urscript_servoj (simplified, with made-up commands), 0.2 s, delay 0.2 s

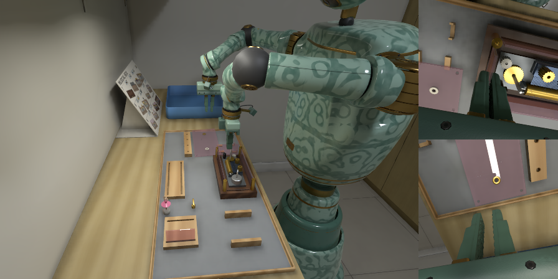R joints 104 70 -113 119 110 -88 -14, 398 -335 136, 0 0 -100, 100 -1 0, 13. L joints 103 -12 -120 91 116 -70 118, 345 -99 82, 0 1 -100, 2 100 1, 2. Torso joints 340. Base. Camera 528 704 570, -11 -86 -49, -99 11 3
right: servoj([1.8198, 1.2228, -1.9798, 2.0765, 1.9228, -1.5407, -0.2493])
right: rq_move(225)
left: servoj([1.7902, -0.2164, -2.0866, 1.5900, 2.0167, -1.2220, 2.0661])
left: rq_move(251)
set_torso([0.340])
set_base([0.000, 0.000, 0.0000])

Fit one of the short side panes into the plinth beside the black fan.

right: servoj([1.8184, 1.2213, -1.9799, 2.0745, 1.9224, -1.5394, -0.2503])
left: servoj([1.7466, -0.2140, -2.0820, 1.5718, 1.9846, -1.2393, 2.0735])
left: rq_move(255)
set_base([0.000, 0.000, 0.0002])
